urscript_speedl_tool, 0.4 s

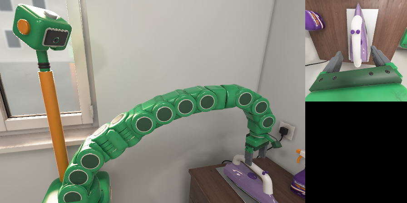R 486 487 662, 11 99 4, -90 11 -42, 86. Camera 674, 0 29 96, 100 0 0

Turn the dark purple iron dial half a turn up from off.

speedl(in_tool([-0.008, -0.003, 0.096, -0.24, -0.02, -0.10]), a=5)
rq_move(51)
